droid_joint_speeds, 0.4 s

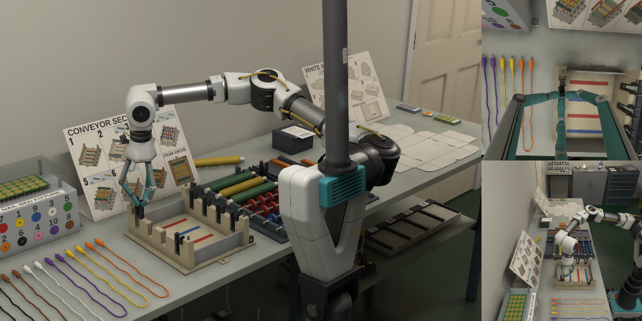R joints 111 3 -104 64 -75 84 -4, 611 122 129, 9 -2 -100, -46 -89 -2, 6, tips 0 -11 199, 10 7 199, -4 2 197. Torso joints 279. Base. Camera -913 1143 1033, 68 -62 -39, -68 -74 1

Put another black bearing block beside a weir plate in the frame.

[-0.09, 0.00, -0.04, 0.02, -0.06, -0.09, 0.02, 1.00, 0.000, 0.000, 0.000, 0.000, 0.000, 0.000, 0.000, 0.000, 0.000, 0.000, 0.000, 0.000, 0.000]
